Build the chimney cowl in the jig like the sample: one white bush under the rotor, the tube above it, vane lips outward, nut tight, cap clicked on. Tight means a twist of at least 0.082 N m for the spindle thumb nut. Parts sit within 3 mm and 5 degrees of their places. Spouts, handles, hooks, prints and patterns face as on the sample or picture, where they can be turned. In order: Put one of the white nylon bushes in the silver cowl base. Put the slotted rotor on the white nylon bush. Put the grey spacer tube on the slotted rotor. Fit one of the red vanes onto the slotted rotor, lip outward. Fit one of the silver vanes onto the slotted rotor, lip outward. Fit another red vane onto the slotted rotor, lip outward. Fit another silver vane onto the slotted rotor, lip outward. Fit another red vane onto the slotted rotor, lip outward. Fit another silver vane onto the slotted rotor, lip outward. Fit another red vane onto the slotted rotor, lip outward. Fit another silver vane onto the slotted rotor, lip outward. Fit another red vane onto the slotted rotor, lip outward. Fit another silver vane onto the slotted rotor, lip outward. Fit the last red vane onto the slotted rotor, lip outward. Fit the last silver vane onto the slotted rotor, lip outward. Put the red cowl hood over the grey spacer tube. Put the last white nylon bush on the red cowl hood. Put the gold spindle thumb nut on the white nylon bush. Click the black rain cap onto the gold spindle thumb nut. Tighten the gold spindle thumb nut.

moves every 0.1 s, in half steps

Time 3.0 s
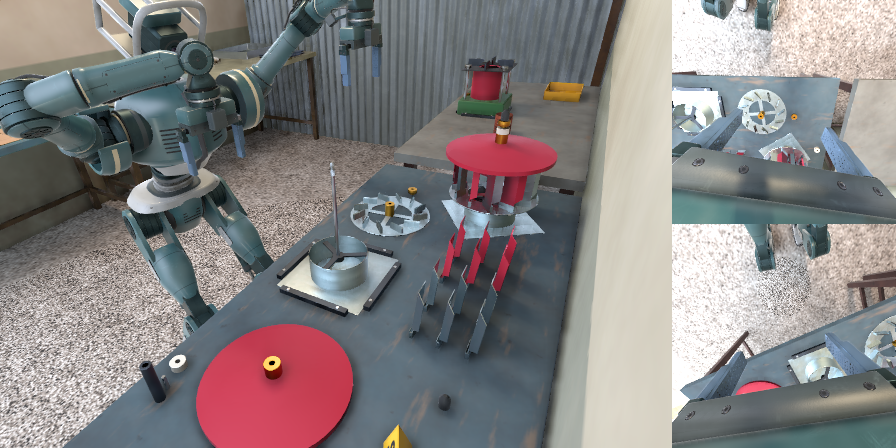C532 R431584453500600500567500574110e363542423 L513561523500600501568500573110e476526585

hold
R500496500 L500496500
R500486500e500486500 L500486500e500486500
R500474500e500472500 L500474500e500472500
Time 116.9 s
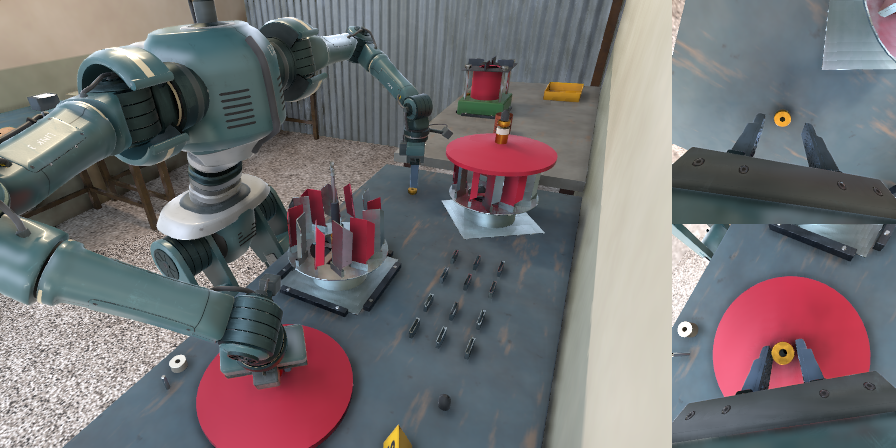C532 R468632356493588546599499517029e407544329 L549632515500600500481500402052e512545572

hold
hold
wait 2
R500488500
R500472500
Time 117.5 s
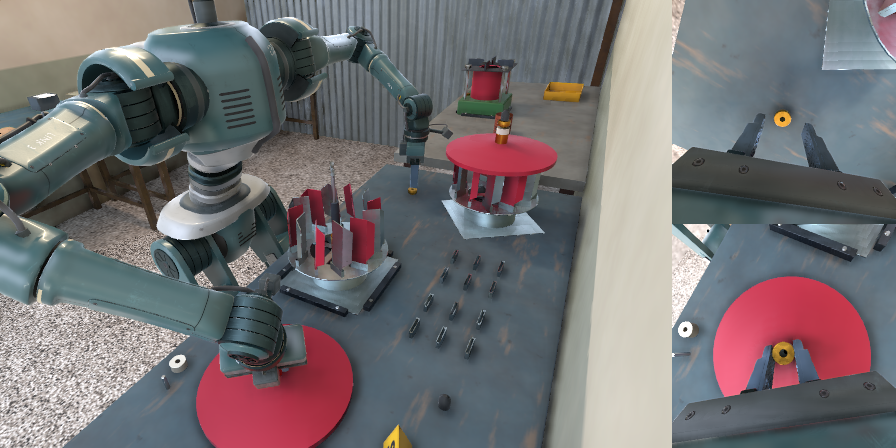C532 R468631356493588546599499517027e407544329 L549632515500600500481500402052e512545572

R504448501
R508428507
R516410515
R525398523e499468502
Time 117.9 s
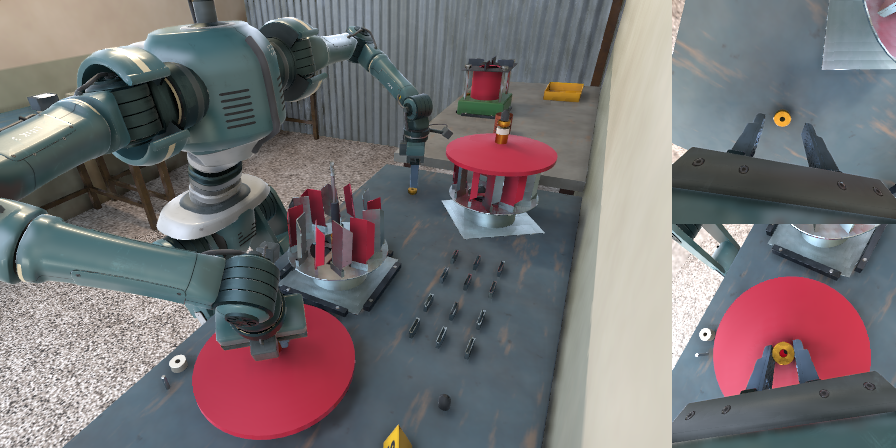C532 R470617358494589546599499517027e403541329 L549632515500600500481500402052e512545572

R531392529
R534390533
R535390537
R538394541
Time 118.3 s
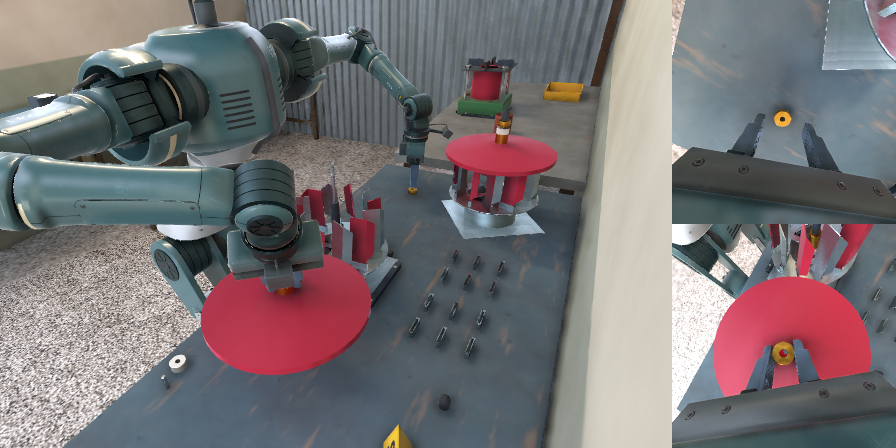C532 R477593365493589546599499517027e407533329 L549632515500600500481500402052e511545572

R543398549e542454503
R546402559
R549414566
R550422575
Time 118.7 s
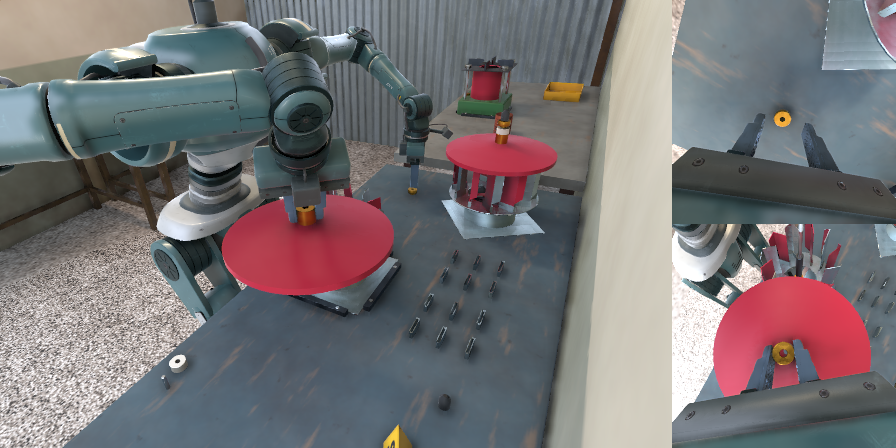C532 R487572377493589546599499517027e418524331 L549632515500600500481500402052e512545572

R547436589e569454521
R538450601e567454526
R525466611e562458528
R511482614503502499500e557468529
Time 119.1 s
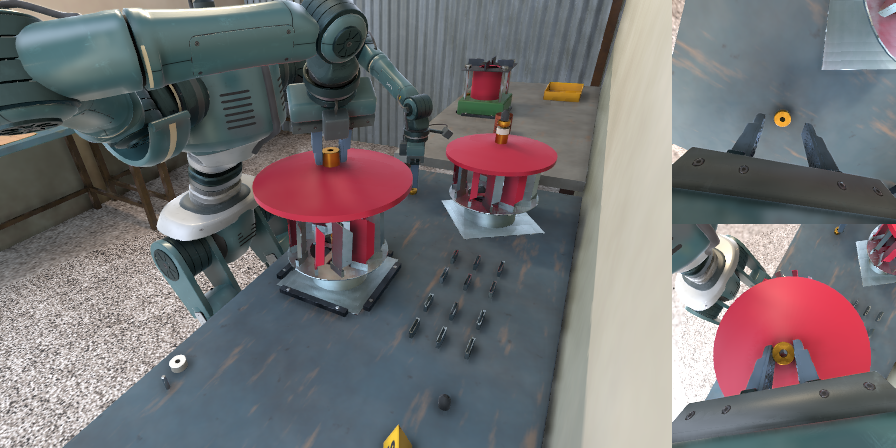C532 R495560400493589546599499517027e433514337 L549632515500600501481501402052e512545572

R499498611e553474529
R493508605e550476530 L500500500
R492512587e545482528
R493514566e535488525
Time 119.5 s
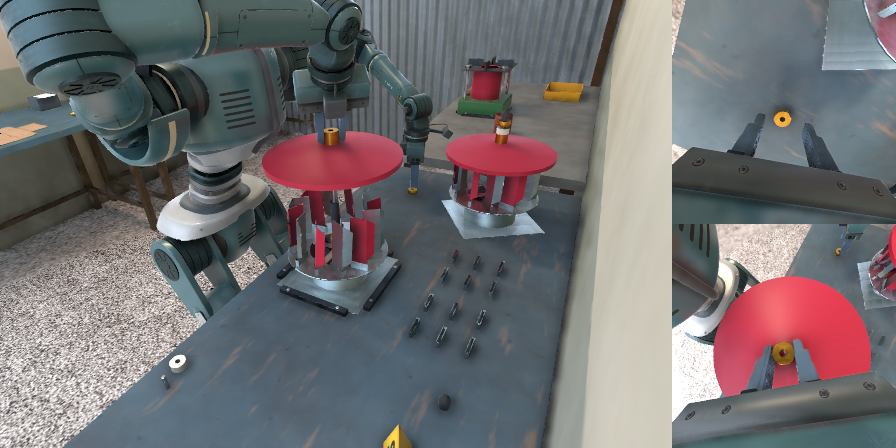C532 R494561422493588546599499516027e444508343 L549632515500600500481500402052e512545572

R495516541e524496516
R496516522e516502508
R499510508e507502503
Re502500501
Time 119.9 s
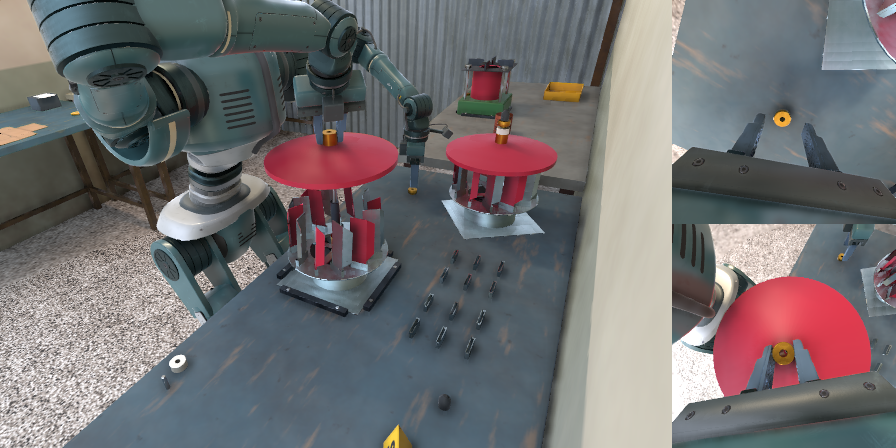C532 R493565428493588547599499516027e448508345 L549632515500600500481500402052e512545572

hold
hold
hold
R500504500
R500510500
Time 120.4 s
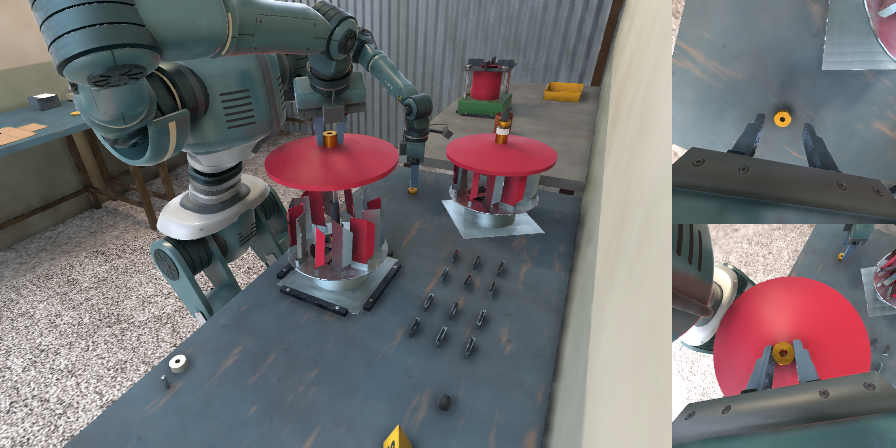C532 R493566428493588547599499516027e448508345 L549632515500600500481500402052e512545572

R500512500
R500512500
R500512500
R500512500
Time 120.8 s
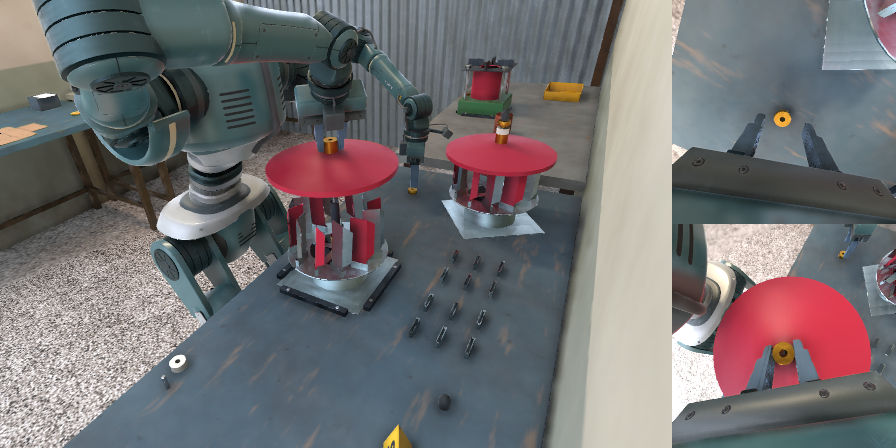C532 R493569428493588547599499516027e449509345 L549632515500600500481500402052e512545572

hold
hold
hold
R500508500
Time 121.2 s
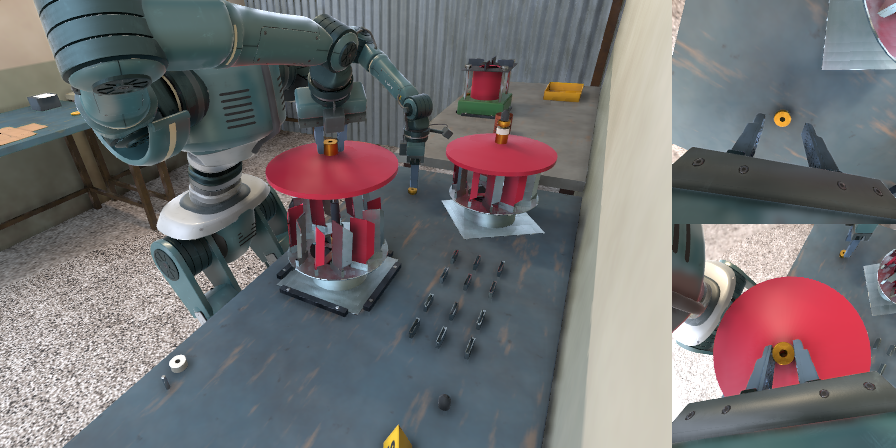C532 R493569428494588547599499516027e449509345 L549632515500600500481500402052e512545572

R500522500
R500540500
R498554499e513518501
R498556499e513518501
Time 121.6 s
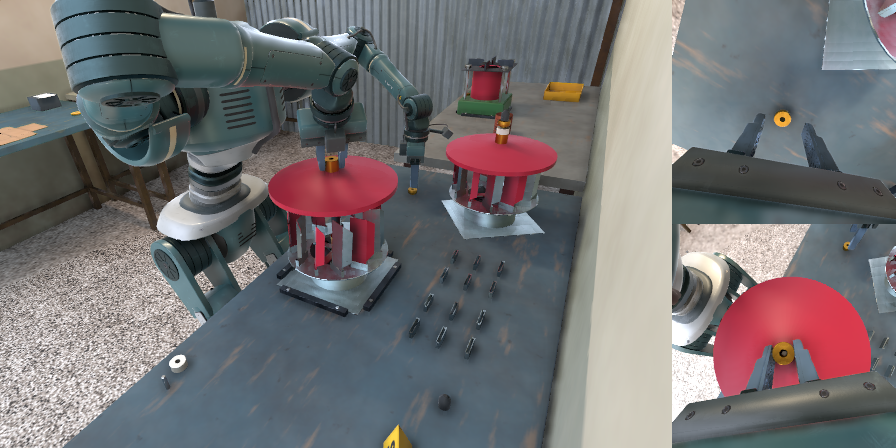C532 R493579428494588547599499516027e451512345 L549632515500600500481500402052e512545572

R500548500e513518501
R500534500e511514500
R498524499e508510501
R498518499e504508500
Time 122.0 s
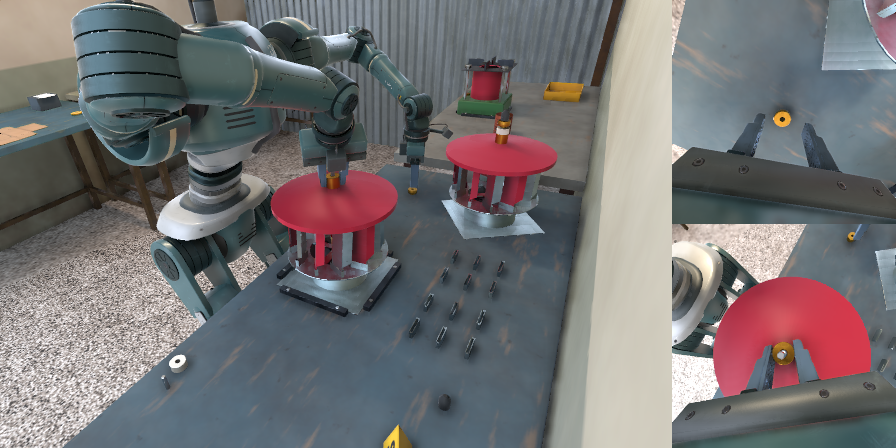C532 R493587428494588547599499516027e454516345 L549632515500600500481500402052e512545572

R500516500500498500520e504508500
R500510500e504504501
hold
R500500500
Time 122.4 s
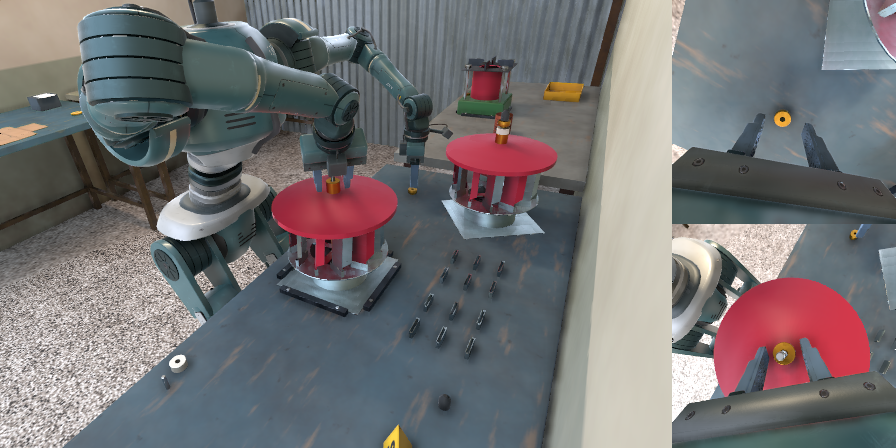C532 R493589428493588547599499517047e454517345 L549632515500600500481500402052e512545572

hold
hold
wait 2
R500490494
R501478486
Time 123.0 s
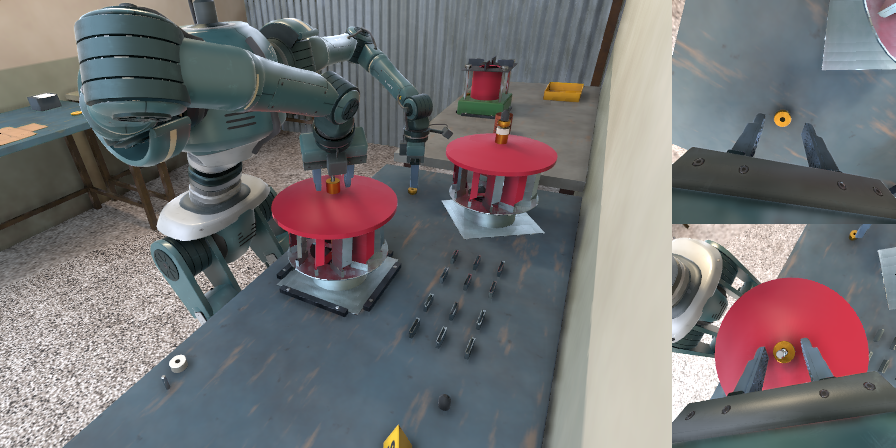C532 R493587427493588547599499517047e454516345 L549632515500600500481500402052e512545572

R495464468500502500500
R485462449499506502506
R464480428499508502500
R445508414500510500500e394520452
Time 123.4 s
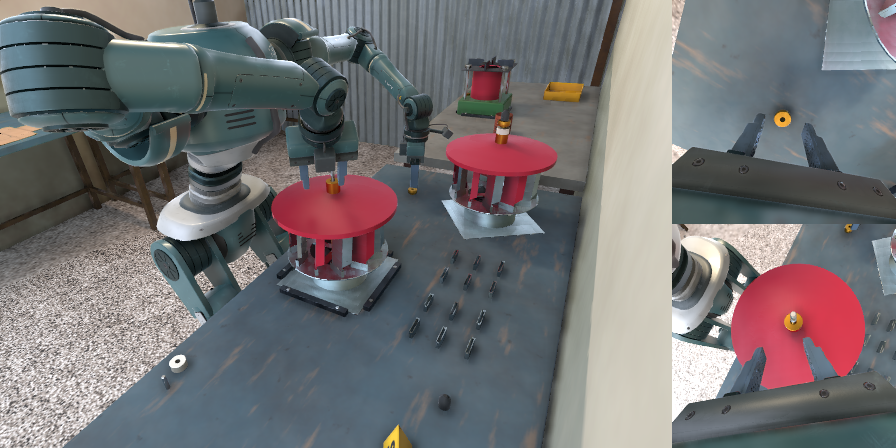C532 R488582415495588547599499512053e442516338 L549632515500600500481500402052e512545572

R434528410500512500500e378532455
R429538412500512500500e374540466
R426548420500510500500
R424556425500510500500
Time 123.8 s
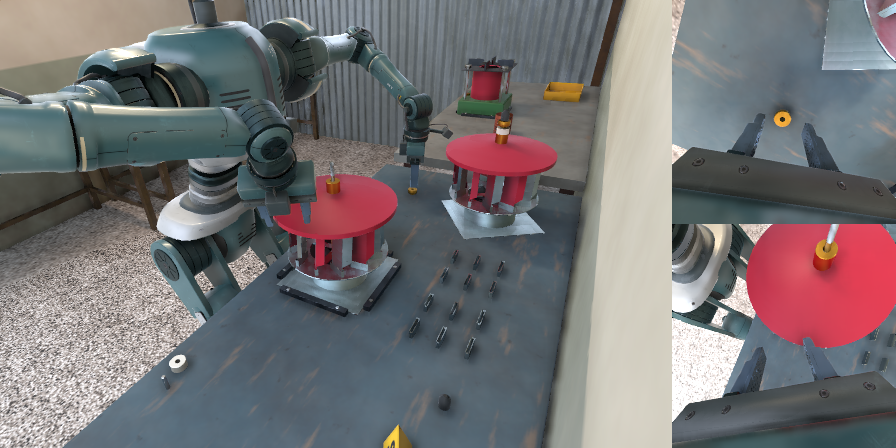C532 R473591396500588548600498503053e414525330 L549632515500600500481500402052e512545572

R424564432499510502500
R425566434499510502500
R421570437500508500500
R421568439500508500500
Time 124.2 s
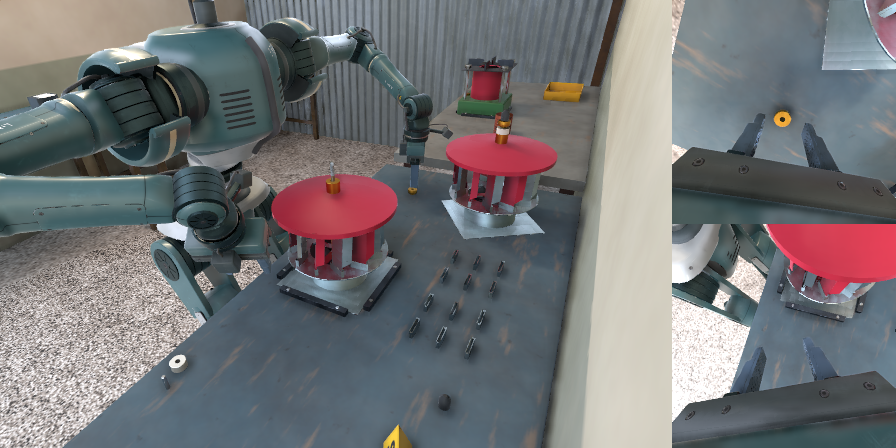C532 R456605382504587549600498496053e386540334 L549632515500600500481500402052e512545572

R417568442499510502500e393544555
R412566446499510502500e400530564
R406560455499512502500
R403558462499514502500
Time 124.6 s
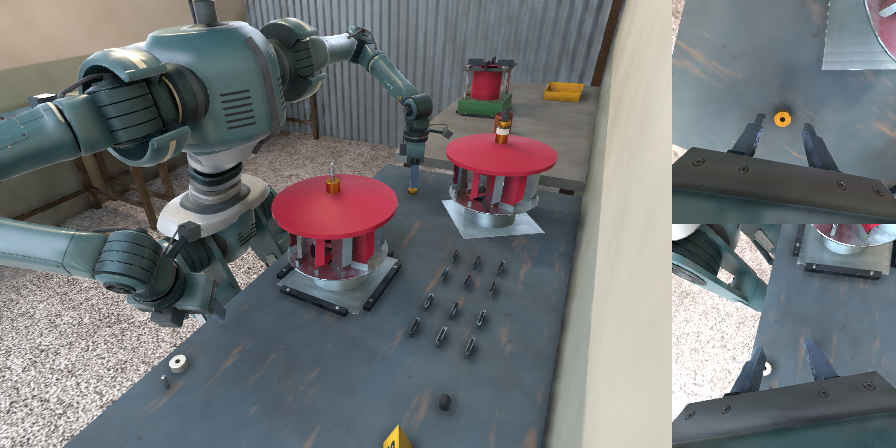C532 R436619371508587548599498487053e363548348 L549632515500600500481500402052e512545572

R417556472501510503500e445492554
R438554482501508503500e475482527
R464544488e493484506
R485530494e509484488
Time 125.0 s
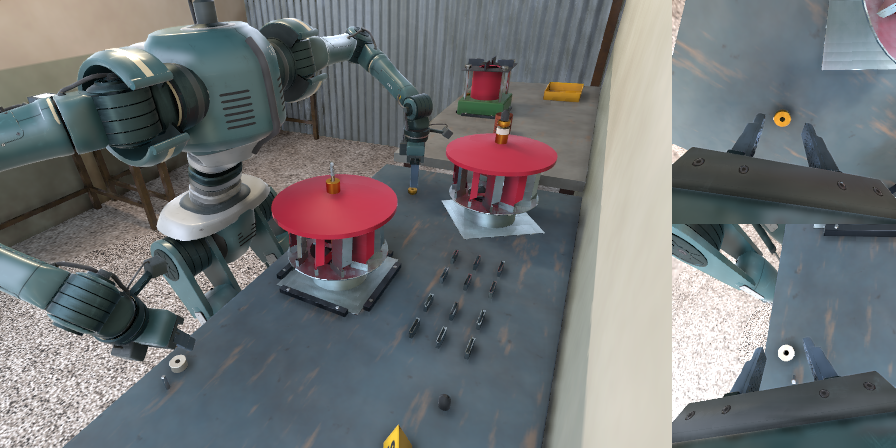C532 R425630367510587549598499482053e355545356 L549632515500600500481500402052e512545572

R496518499e512488485
hold
hold
hold
R500508500
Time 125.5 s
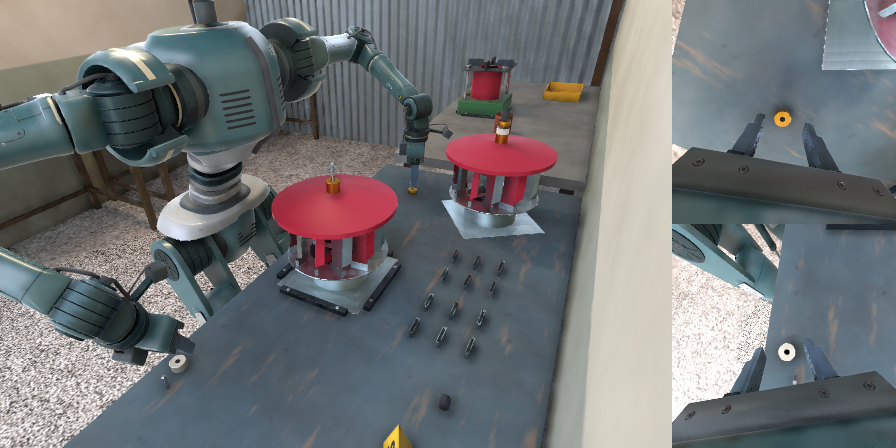C532 R424631367509587548598499482053e356544355 L549632515500600500481500402052e512545572

R500520500e512494485
R500530500e523490475
R500534500e525490473
R500530500e521496478
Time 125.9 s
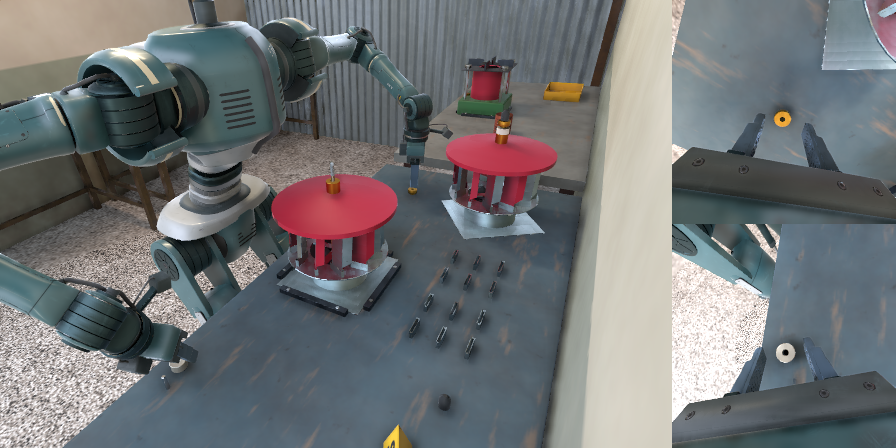C532 R425637367509587549598500482053e361542350 L549632515500600500481500402052e512545572

R500522500e515498484
R500510500e507498492
Re501496496
hold
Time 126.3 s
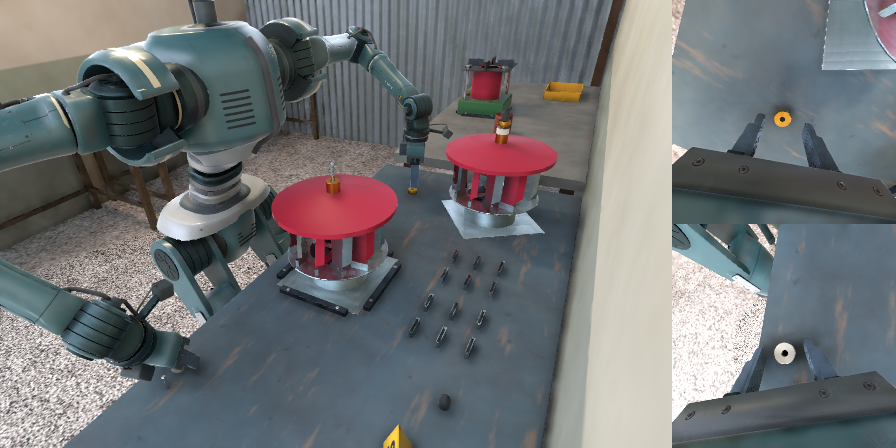C532 R425640367510587549598499482053e363542348 L549632515500600500481500402052e512545572

R500500500500500500460
R500502500500500500460
R500502500500500500460
R500500500500500500461
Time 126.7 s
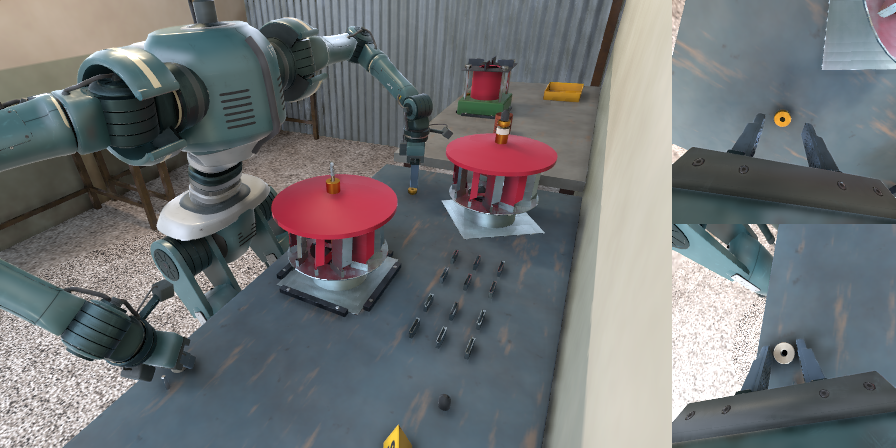C532 R425640367510587548598499482030e363542348 L549632515500600500481500402052e512545572

hold
hold
hold
hold
R500488500
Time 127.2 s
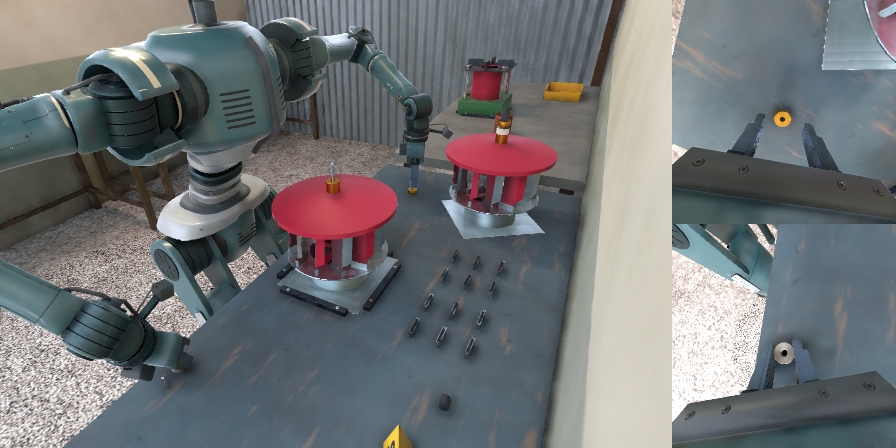C532 R425640367510587549598499482025e363542348 L549632515500600500481500402052e512545572

R504472501
R518456509
R535442516
R550436520
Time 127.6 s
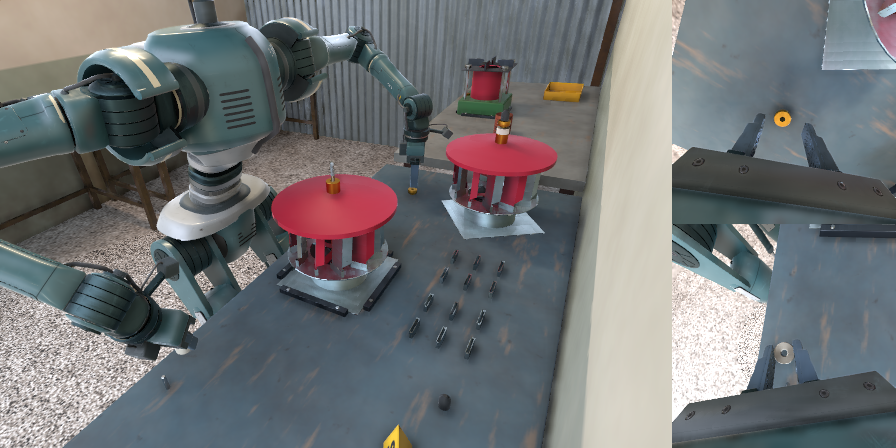C532 R430629369510587548598499482025e361541350 L549632515500600500481500402052e512545572

R563436525
R579432533
R591430538
R594432539
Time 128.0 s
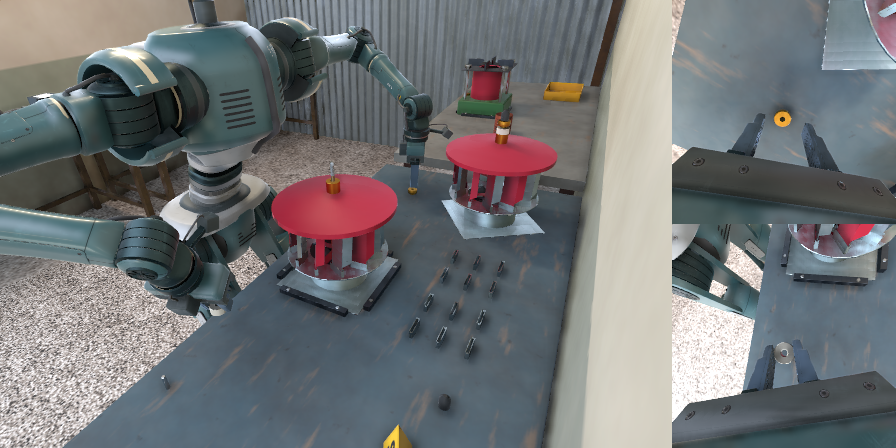C532 R447614377509587548598500482025e369543343 L549632515500600500481500402052e512545572

R595432542
R594432545501502498500
R591432546
R578432554
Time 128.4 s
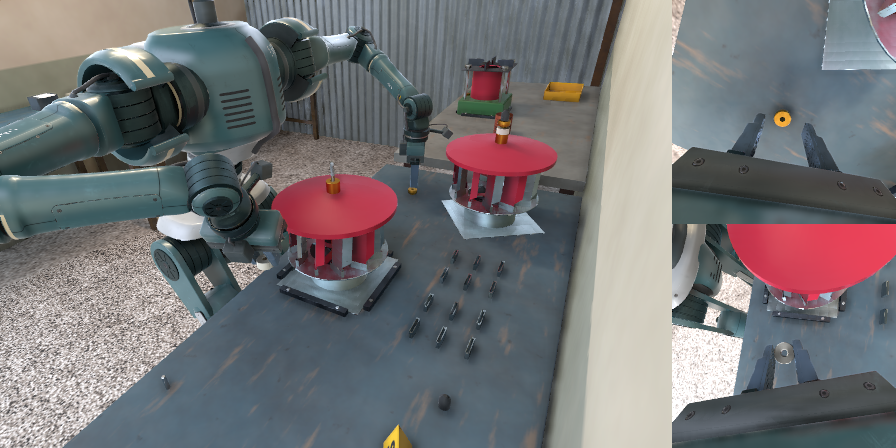C532 R467599387510587548598499481025e390543333 L549632515500600501481501402052e512545572

R566432562503500499500
R559432575e601472484
R558432583e611458492
R556434586
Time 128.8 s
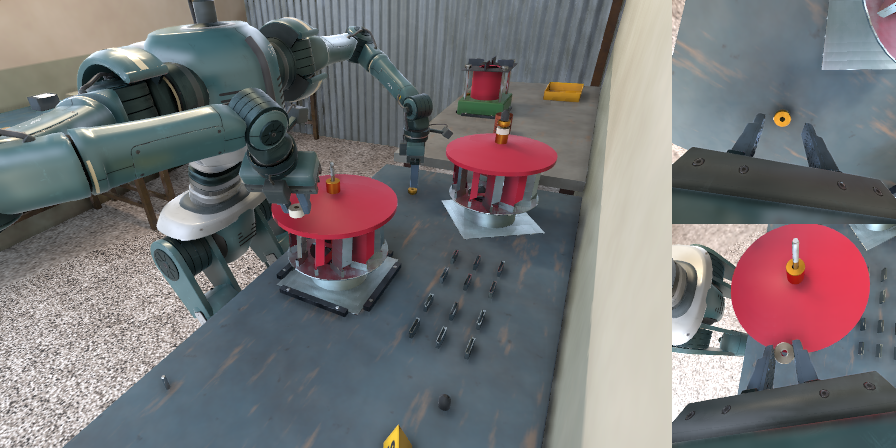C532 R480583404510587549598499482025e413536329 L549632515500600501481501402052e512545572

R556436586
R552444576
R545452565
R532466545
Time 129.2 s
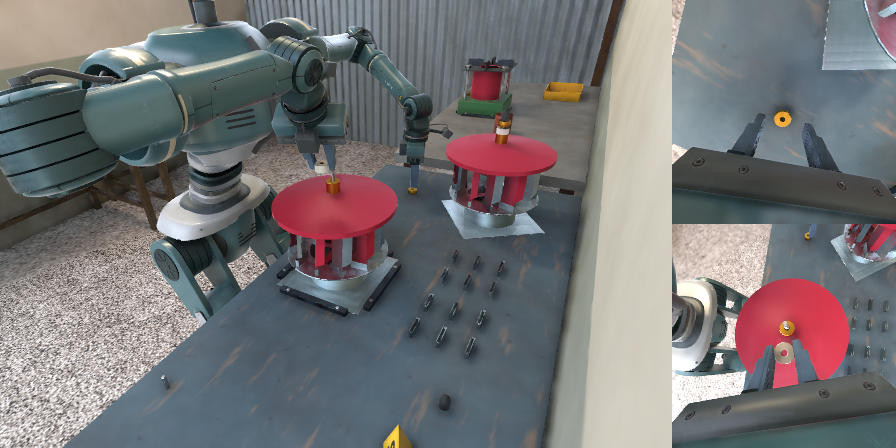C532 R491572420510587549598499482025e437528333 L549632515500600500481501402052e512545572

R520480527
R508490512e512488507
Re501492503
hold
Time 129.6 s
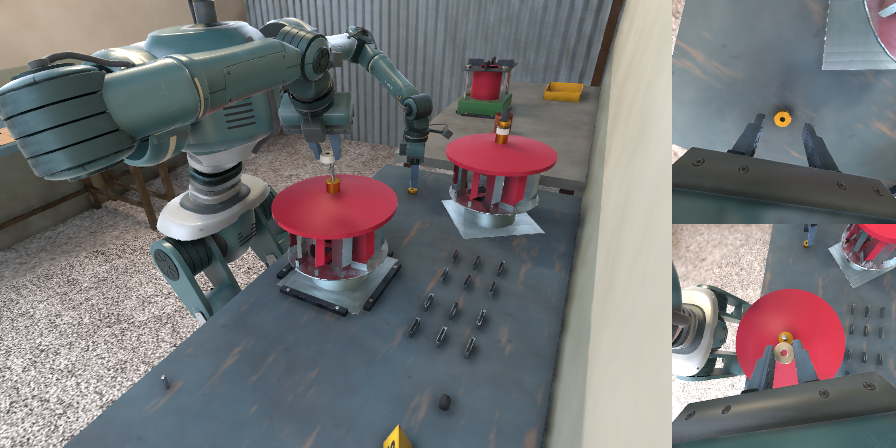C532 R492570422510586549598499482025e441525335 L549632515500600500481500402052e512545572

hold
hold
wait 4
R504502512 L499510502
R507504526 L499520504
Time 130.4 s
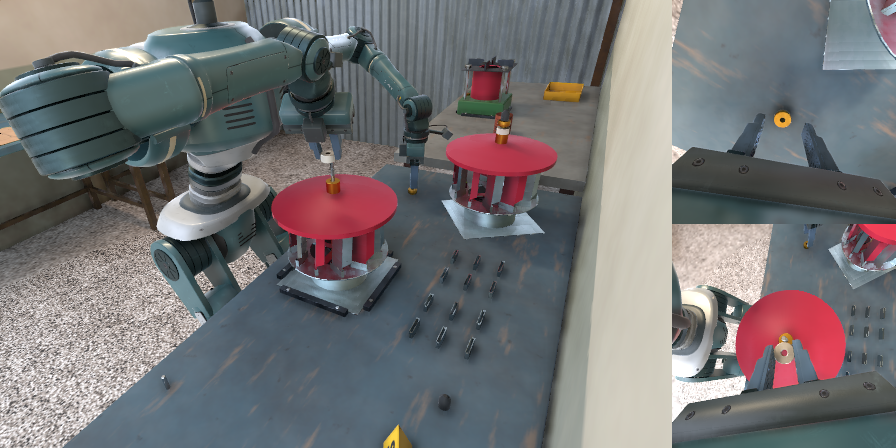C532 R493570424510586549598499482025e442525336 L549634516500600500481500402052e512545572

R507506531 L499530504
R505508526 L499534502
R503510514 L497530501
R500514504 L500522500500500500460
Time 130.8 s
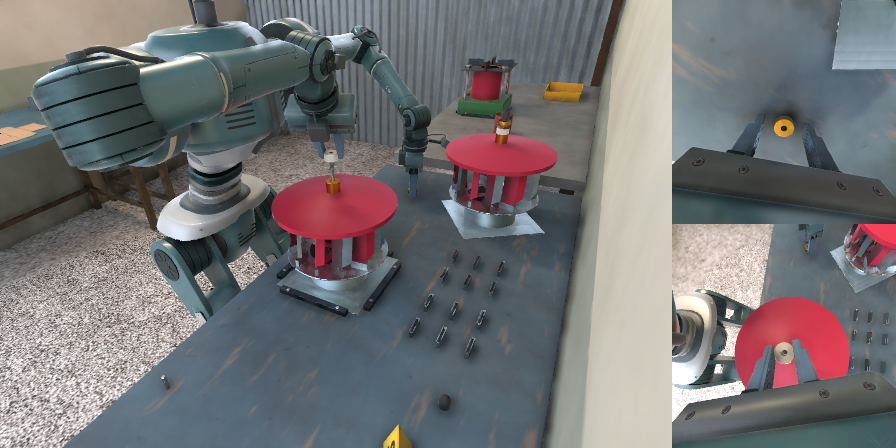C532 R494572428510586549598499482025e447525338 L548640516500600500481500402052e515545570

R500514500 L500512500500500500460
R500514500 L500504500500500500460
L500500500500500500460
hold
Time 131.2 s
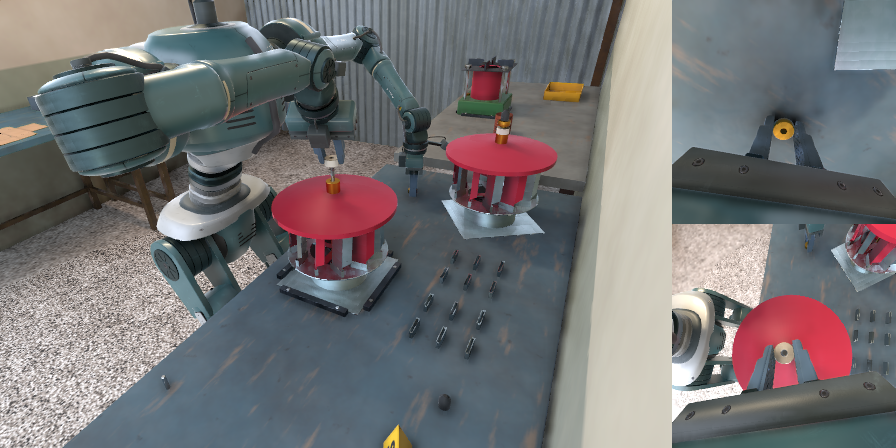C532 R494575428510586549598499482025e447526338 L549641516500600500481500402027e516545569

hold
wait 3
R500512500
R500522500
R500528500
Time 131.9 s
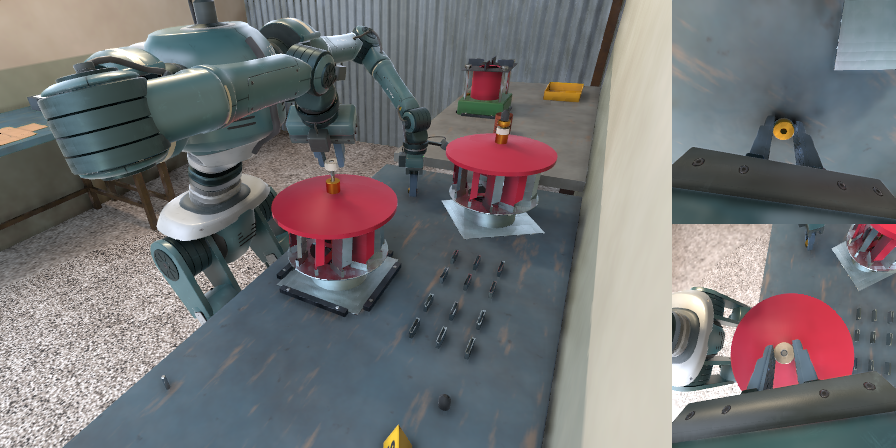C532 R494577428510586549598499482025e448527338 L549641516500600500481500402026e516545569

R500528500
R500524500
R500518500500500500521
R500510500
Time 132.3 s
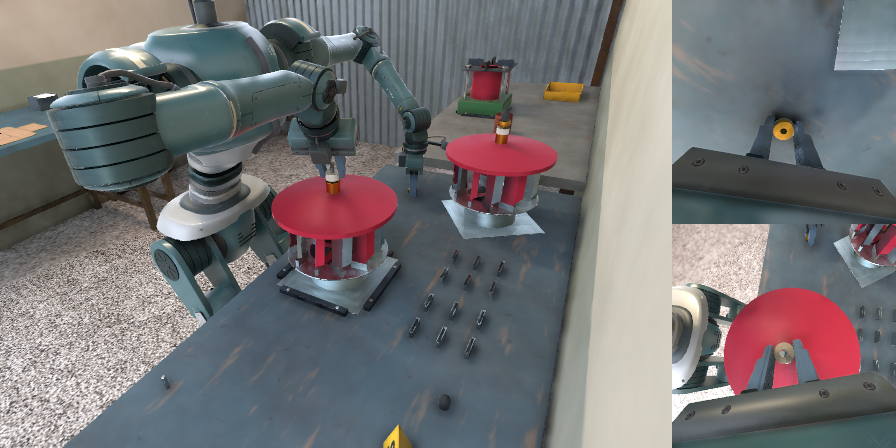C532 R494582428510586549598499482031e448530338 L549641516500600500481500402026e516545569

R500504500
hold
hold
hold
R498488493 L498486499
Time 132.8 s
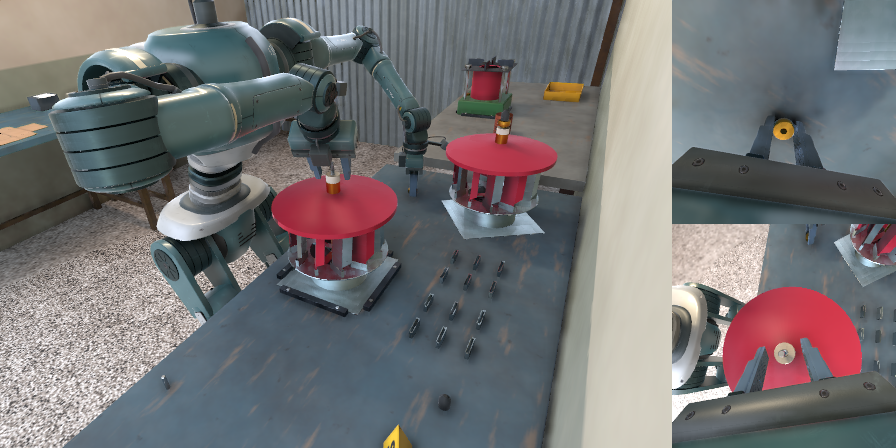C532 R494583428510586549598499482046e448530337 L549641516500600500481500402026e516545569

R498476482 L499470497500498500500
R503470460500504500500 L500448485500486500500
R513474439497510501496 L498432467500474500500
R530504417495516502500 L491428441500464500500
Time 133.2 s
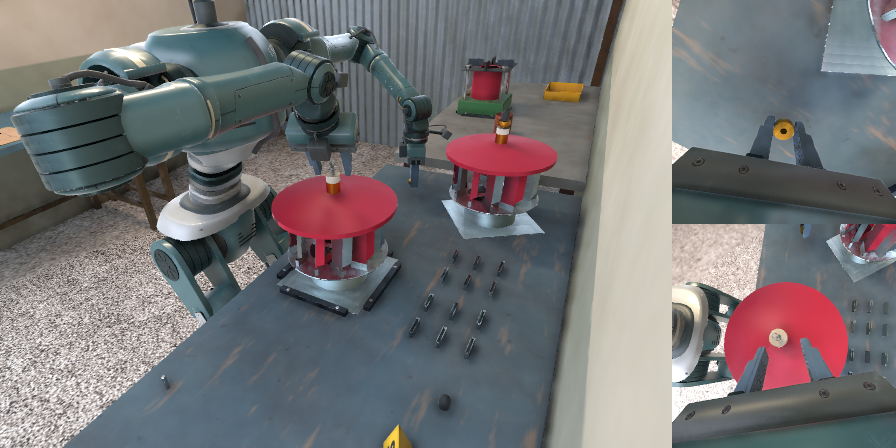C532 R495577420511587548598499478046e441529335 L548631512500600500491500400026e513545571

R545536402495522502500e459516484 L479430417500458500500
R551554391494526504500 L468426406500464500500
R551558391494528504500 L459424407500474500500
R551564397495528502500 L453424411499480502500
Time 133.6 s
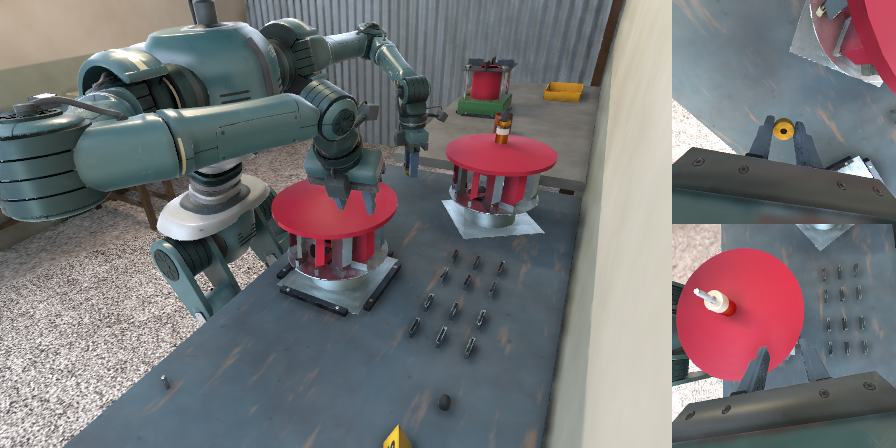C532 R506587397518589542592501460042e434534332 L542614493501600501517500401028e523541564

R552570400495530502500 L451424412499482502500e559480443
R553574403497530501500 L451424412499484502500e560476429
R552576404497528501500e509526499 L449422411499486502500e561464416
R553574403497526501500 L449420409500486500500e558452407
